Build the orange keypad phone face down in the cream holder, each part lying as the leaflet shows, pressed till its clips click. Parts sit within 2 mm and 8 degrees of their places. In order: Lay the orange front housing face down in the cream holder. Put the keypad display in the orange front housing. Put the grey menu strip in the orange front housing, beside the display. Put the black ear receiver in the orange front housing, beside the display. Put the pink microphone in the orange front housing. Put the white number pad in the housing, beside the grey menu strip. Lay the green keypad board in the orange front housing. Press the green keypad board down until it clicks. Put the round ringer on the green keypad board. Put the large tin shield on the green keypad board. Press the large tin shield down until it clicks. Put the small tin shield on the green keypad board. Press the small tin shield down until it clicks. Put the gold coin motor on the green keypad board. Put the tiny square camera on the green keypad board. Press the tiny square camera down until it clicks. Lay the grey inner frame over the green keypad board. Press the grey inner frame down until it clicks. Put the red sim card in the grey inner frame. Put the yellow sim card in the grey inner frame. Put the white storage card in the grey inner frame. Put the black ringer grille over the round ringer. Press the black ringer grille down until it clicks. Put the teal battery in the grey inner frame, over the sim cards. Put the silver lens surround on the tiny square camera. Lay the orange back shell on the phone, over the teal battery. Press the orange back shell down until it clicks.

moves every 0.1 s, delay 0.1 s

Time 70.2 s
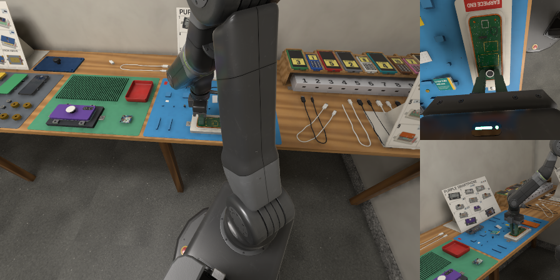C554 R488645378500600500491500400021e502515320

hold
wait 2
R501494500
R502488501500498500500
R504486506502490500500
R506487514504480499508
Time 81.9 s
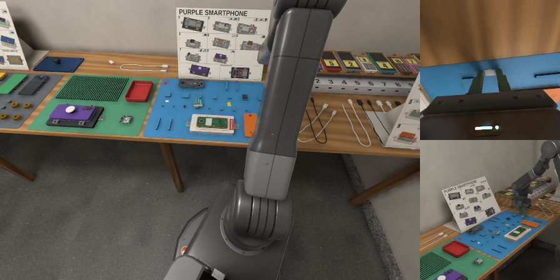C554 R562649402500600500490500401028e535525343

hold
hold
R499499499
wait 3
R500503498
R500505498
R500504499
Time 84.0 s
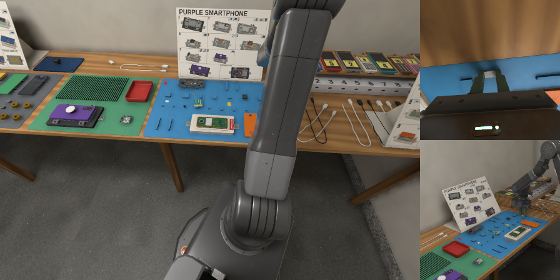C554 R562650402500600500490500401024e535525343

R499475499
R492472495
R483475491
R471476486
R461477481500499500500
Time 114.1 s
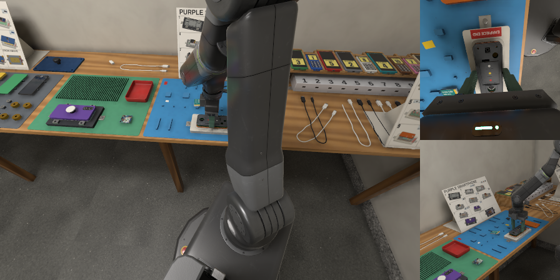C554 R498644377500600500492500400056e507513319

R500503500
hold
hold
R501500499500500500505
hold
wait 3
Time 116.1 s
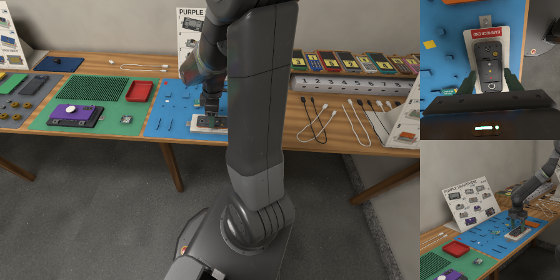C554 R498643377500600500492500400061e507513318

hold
hold
hold
R500502499
R500504499
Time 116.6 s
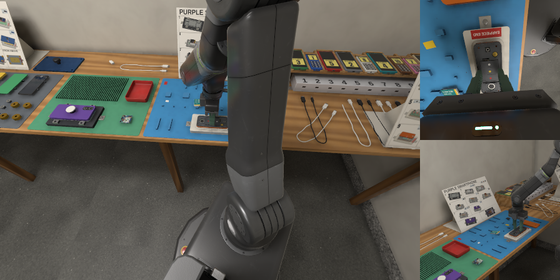C554 R498643377500600500492500400034e507513318

R501507500
R501510500
R501512500
R501513500
hold
hold
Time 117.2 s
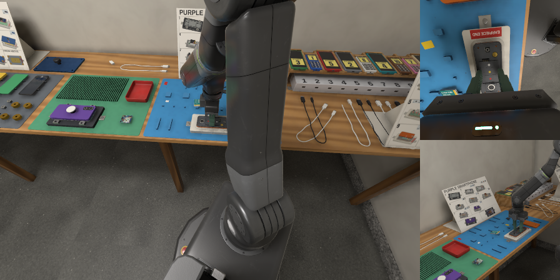C554 R498644378500600500492500400034e507514320

R501507500
R500501501500499500500
R493497509500494500500
R485493518500488500484
R477490528500481500500
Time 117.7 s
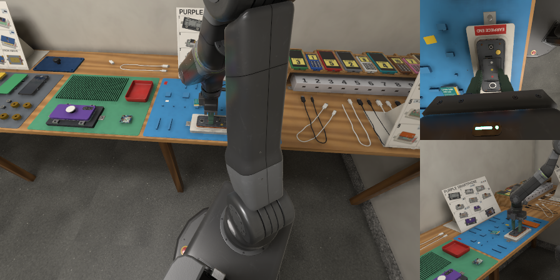C554 R495642381500600500500500400034e506514321

R471490534500477500500
R468493538500475500500
R468495538500475500500
R468497538501475501500
R468498538501475501500
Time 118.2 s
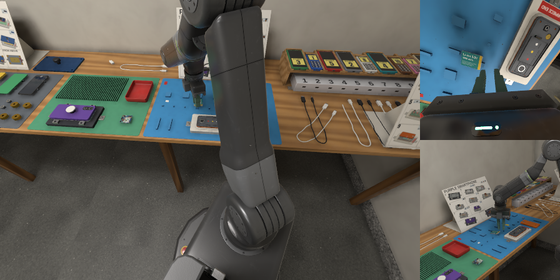C554 R479639401500600500544500410018e497521332

R468499538500475500500
R468500538500476500500
R468502538500476500500
R468503538501475501500
R468505538501475501500
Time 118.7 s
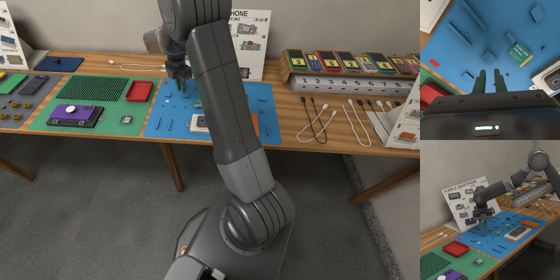C554 R461640422500600499580499440018e487535346

R469506538500475500500
R469508538500475500500
R469510536501476501500
R474512529501480501500
R481512522501484500500
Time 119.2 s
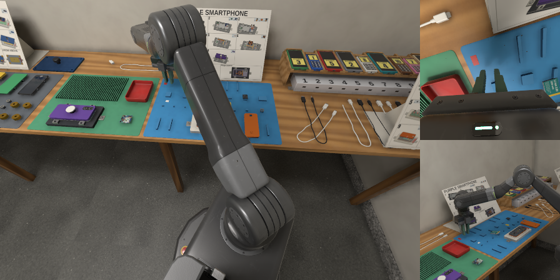C554 R445645441500600499598500479018e477555359

R488510515501488500500
R493508509500492501500
R497504504
R499502501
R499499500501500500500
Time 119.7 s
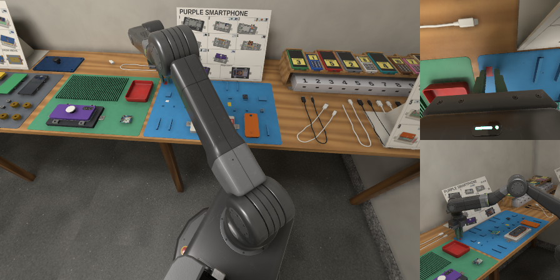C554 R441649446500600499600500492018e474563363

R500499499
hold
hold
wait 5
R500497498500500500515
hold
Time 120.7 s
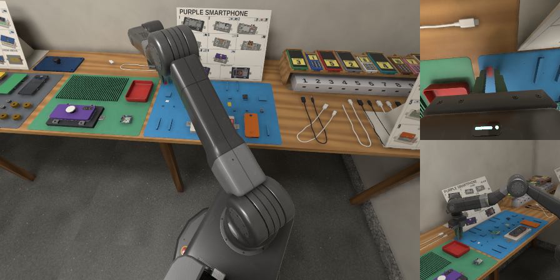C554 R441649446500600500600500492018e474563363

hold
R501500499500500500489
hold
hold
R500499499
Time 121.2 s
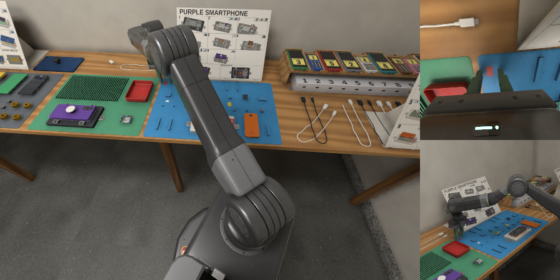C554 R441649446500600500600500492033e474563363

hold
hold
hold
R500502499
R500504499
R500505499
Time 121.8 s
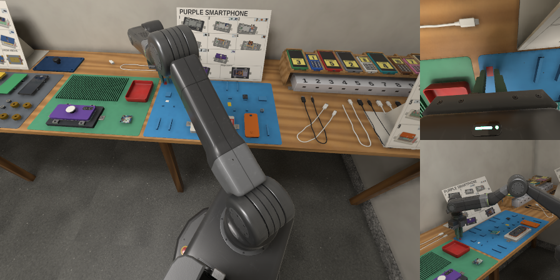C554 R441649446500600500600500492017e474564364

R501504499
R501505499
R501507499
R501510499
R501513499500500500497
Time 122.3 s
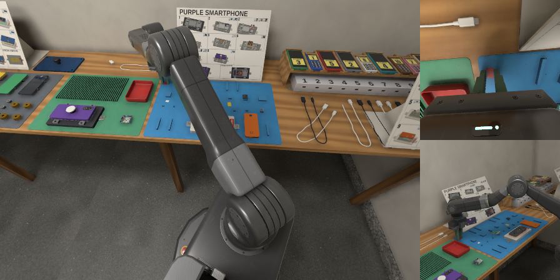C554 R441651447500600500600500492017e473564364

hold
hold
hold
hold
hold
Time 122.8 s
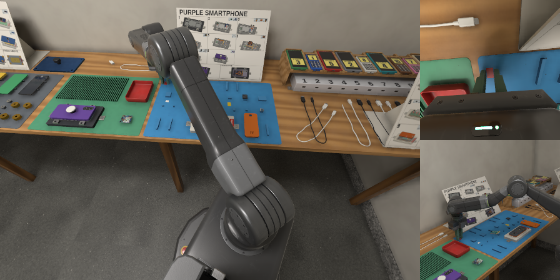C554 R441651447500600500600500492016e473565365

hold
R499513499
R497513499
hold
R496513499
hold
R496513499
R497510499499500500500
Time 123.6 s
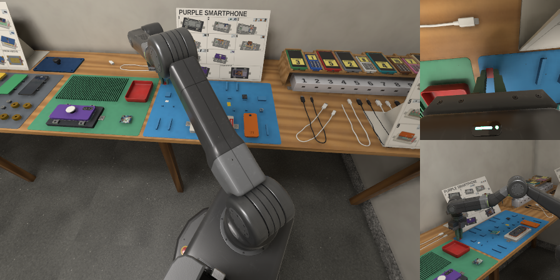C554 R440651447500600500600500492015e472565365

R499507499498500500500
R500503499498500501500
R500500499498500501500
R501498499
R502496498
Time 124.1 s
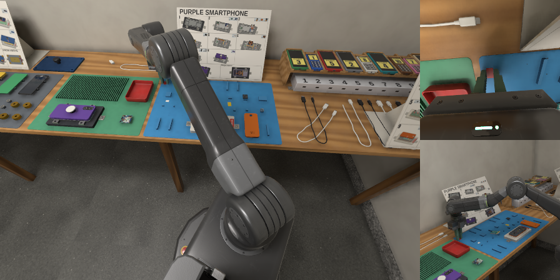C554 R441650446500600497600500492015e473566365

R502494498
R501493499502500500500
hold
hold
hold
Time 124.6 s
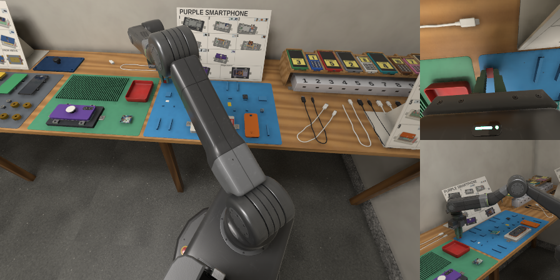C554 R441649446500600498600500492015e474564364

hold
R500492499
R502485497
R508482489
R516484479
R525485468
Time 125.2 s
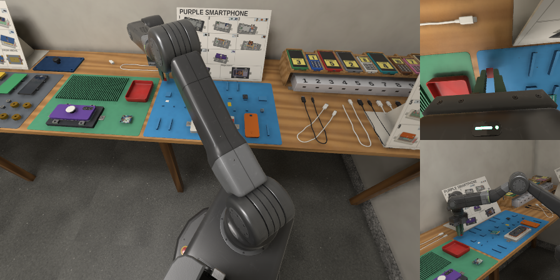C554 R444643442500600498600500492015e476556360

R531487460
R534490456
R532493458
R520496474
hold
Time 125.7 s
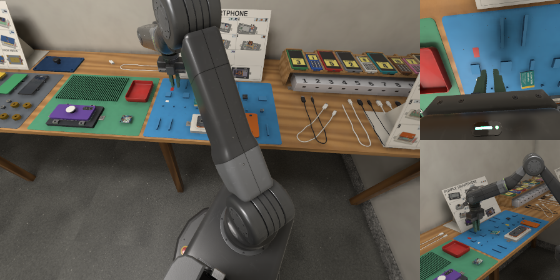C554 R459638423499600499600500492014e486535347

R500500499
hold
hold
R501497499
R500494500
R495490507
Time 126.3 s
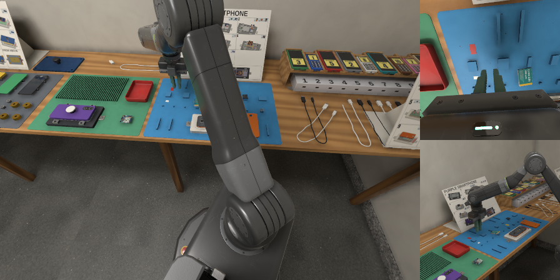C554 R459638422500600498600500492014e486535346

R488491515501500500503
R483504522
R481518525
R486526519501499500500
R492525510
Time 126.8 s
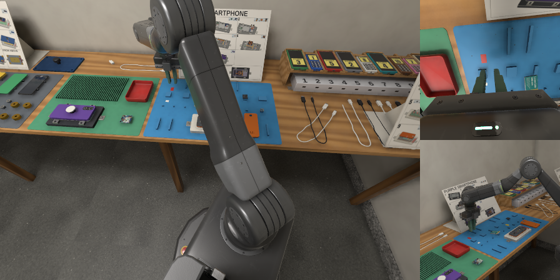C554 R452640433500600499600500492017e481545354

R497519503
R499513501
R500507500
R500502500
R500500499
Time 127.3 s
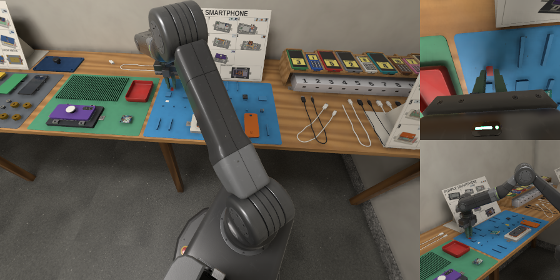C554 R450649435500600500600500493017e479549356

hold
hold
hold
R501502500
R501505500
R501506499
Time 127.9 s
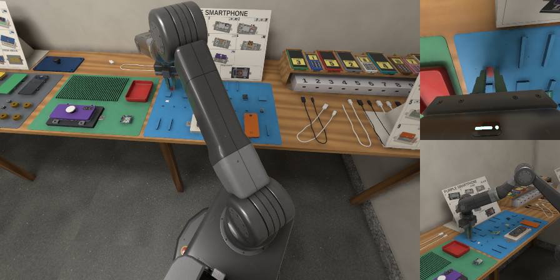C554 R450650435500600500600500493017e479550357

R500505499
R500505499
R500508499
R500511499
R500514499500501500497
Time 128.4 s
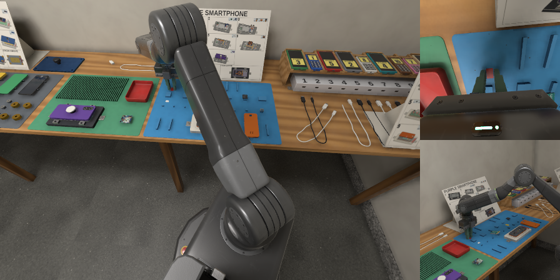C554 R450651435500600500600500493017e478550358

hold
hold
hold
hold
hold
hold
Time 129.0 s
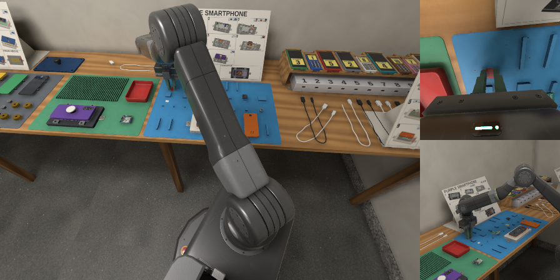C554 R450651436500600500600500493016e478550358

R502514499
R503514499
R504514499
R504514499
R505514499
hold
R503511498499500500500
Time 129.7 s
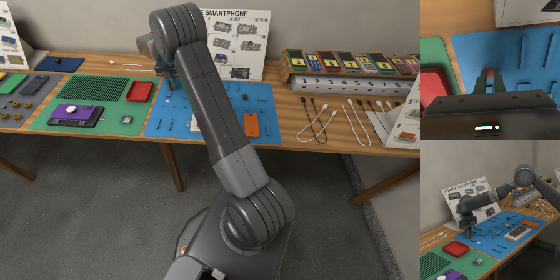C554 R451651436500600500600500492015e479550358

R502508498498500500500
R501504499497500500500
R501501499
R500499499
R500497499
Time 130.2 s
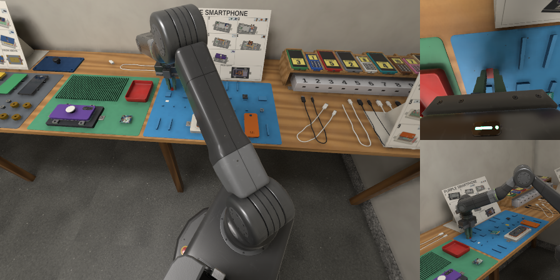C554 R451650435500600497600500492015e479551358

R500495499
R500494499501500500500
R500495499
R500498499501500500500
hold
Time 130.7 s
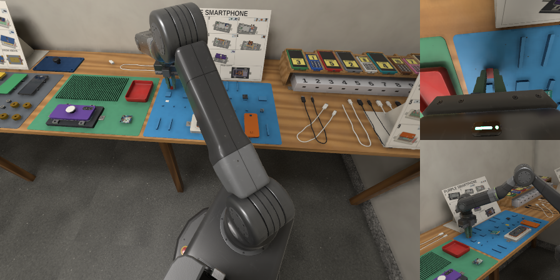C554 R450649435500600498600500492015e479550357

hold
R501492499
R502486497
R508484489
R515486479
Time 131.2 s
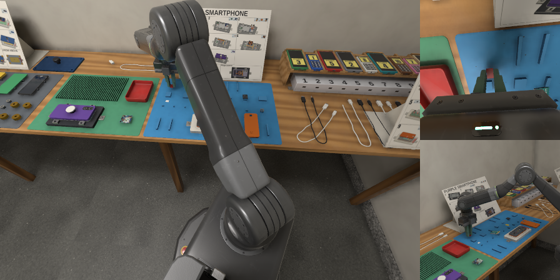C554 R452645433500600498600500492015e481546355

R523486469
R529488462
R533491458
R526495467
R512498484
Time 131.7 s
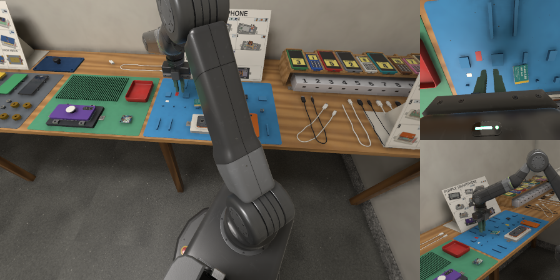C554 R465639415499600499600500492014e490530342

hold
R500500500
R501499499
hold
R500497499
R500495500
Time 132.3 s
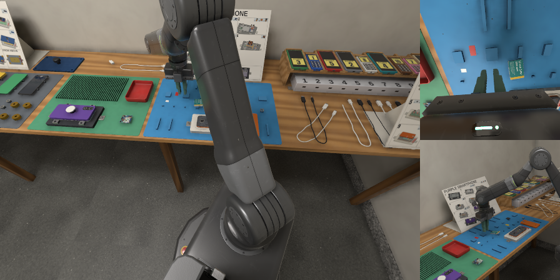C554 R466639414500600498600500492014e490530341

R496492505
R490490512501500500503
R484500519
R481514524
R485523520
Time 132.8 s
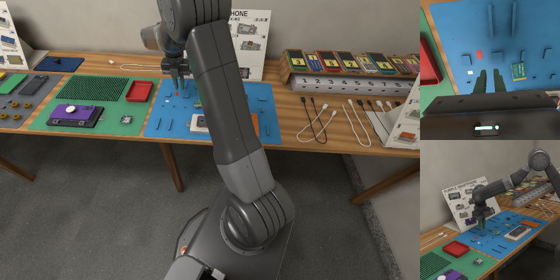C554 R461638421500600499600500492017e486535346

R491524512501500500500
R496518504
R498513501
R499507500501500501500
R500503500
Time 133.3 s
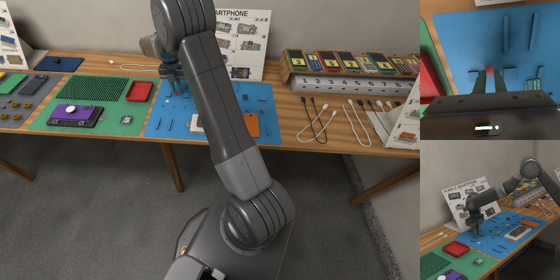C554 R457648426500600500600500492017e483541351

R501500499
hold
hold
R500502499
R500505499
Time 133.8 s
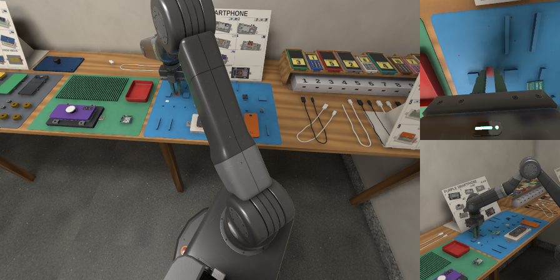C554 R457649426500600500600500492017e483541351

R500506499
R500505499
R500505499
R500509499
R500512499
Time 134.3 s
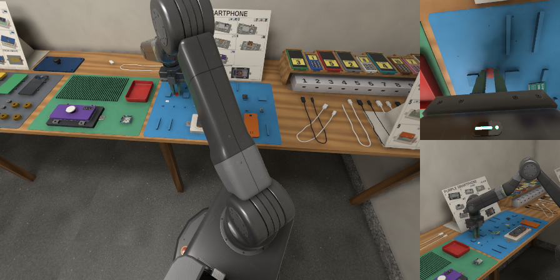C554 R457651426500600500600500492017e482542352

R501514499500500500497
R501515499
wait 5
R499515499
R497515500
hold
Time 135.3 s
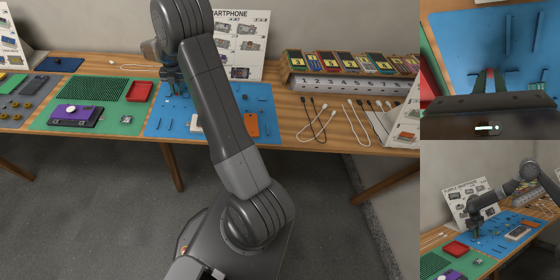C554 R456651427500600500600500492017e482543353

R496515500
hold
R497514500500500500500
R498512500499500500500
R499508499498500500500
R500505499498500501500
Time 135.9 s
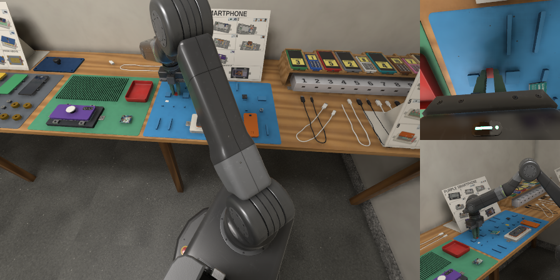C554 R456650427500600499600500492015e482543353

R501501499498500501500
R502499499498500500500
R502498499
R502495499501500500500
R501494499502500500500
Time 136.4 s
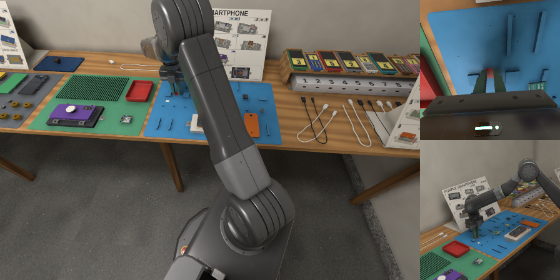C554 R457650426500600497600500492015e483543352

R500495499
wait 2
R501500499
R501499499
R501493499
R501487498
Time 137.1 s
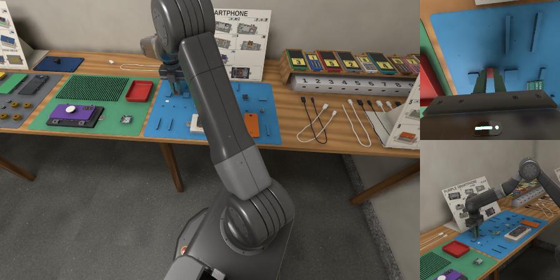C554 R457649426500600498600500492015e483542351

R505485493
R509487487
R515488480
R519490475
R521491473501500500500
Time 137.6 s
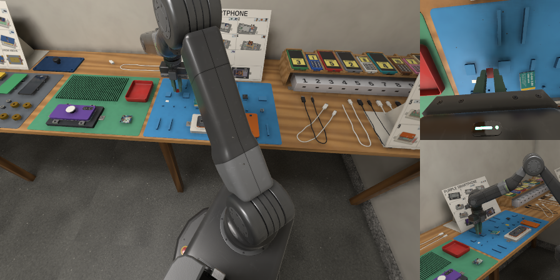C554 R462642420500600498600500492015e488533345

R522494472
R522495472
R522496472
R521497472
R521498472
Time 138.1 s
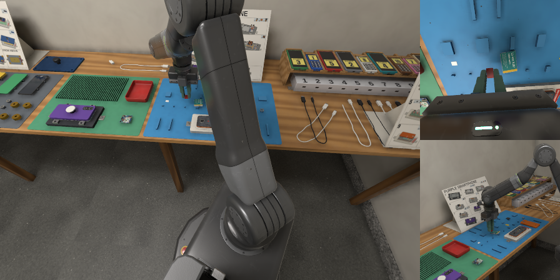C554 R473639405500600499600500492015e495523334

R522499472
R522500471
R522501471
R522501472501500500500
R522502473
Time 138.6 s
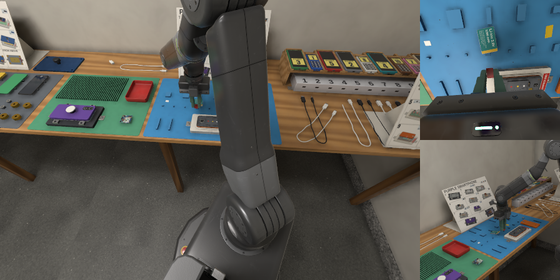C554 R484639390500600499600500492015e502516324

R521504473
R517505477
R514505482
R510504487
R506503492
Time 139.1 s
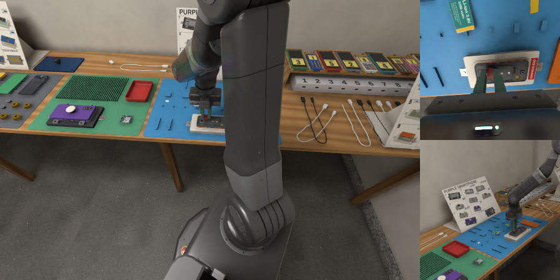C554 R493642379500600500600500492015e506513318

R503502496
R502501498
hold
R501500499
hold
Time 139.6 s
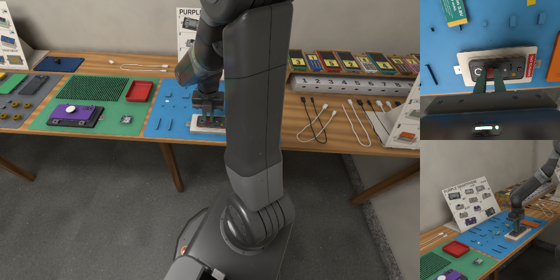C554 R494643377500600500600500492015e506513318

hold
hold
hold
R500501500
R500502500
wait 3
R501500499500500500503
hold
hold
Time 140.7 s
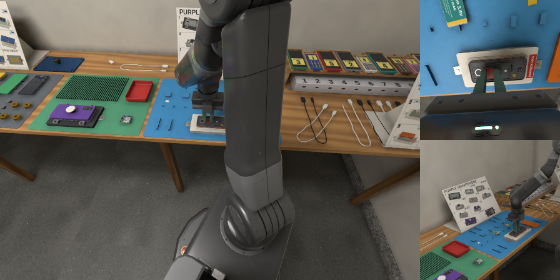C554 R494643377500600500600500492015e505514319

hold
hold
hold
R501493500
R502487501
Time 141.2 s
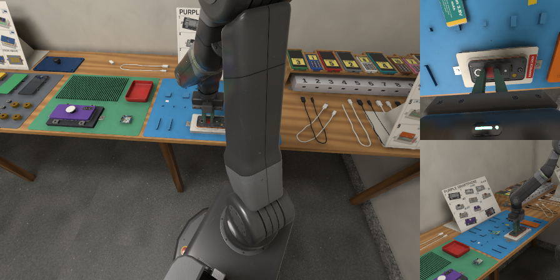C554 R494643377500600500600500492018e506513318

R506484507
R513486515500499500500
R521489526500497500500
R526492533500496500500
R528498536500496500500
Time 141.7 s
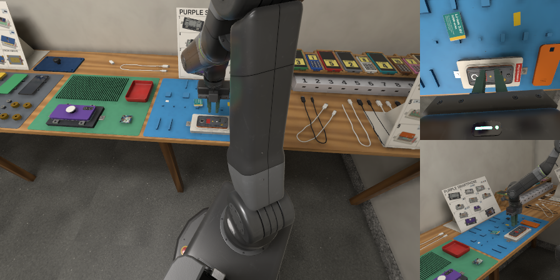C554 R502636388500600500600500496018e510514321

R529504537500497500500
R528512536500497499500
R526517533501496499500
R520520525501496500500
R514520516
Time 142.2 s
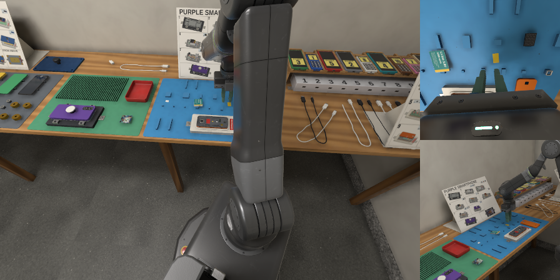C554 R516643405500600499600500503018e513521337

R508516509501499500500
R504511504
R502506501500499500500
R501503499
hold
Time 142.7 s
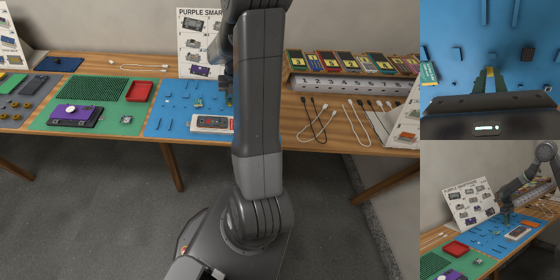C554 R518649408500600499600500504018e513525343

hold
hold
R500502499
R500504499501500499500
R500505499
R500505499
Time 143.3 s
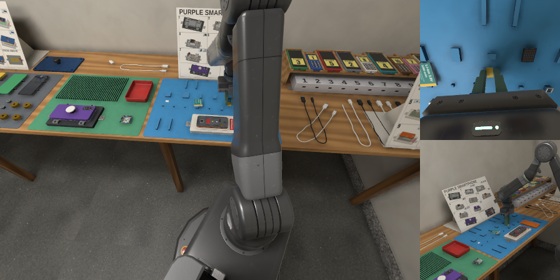C554 R518650408500600500600499504018e513525343

R501506499
R501508499
R501511499
R501514499500500500497
hold
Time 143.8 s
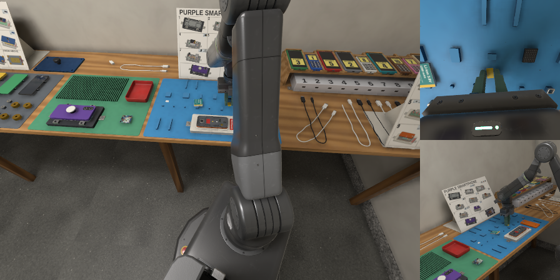C554 R518651409500600500600500504018e513526345

hold
R501515499
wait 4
R502515499
R504515500
R505515500
hold
R505515500
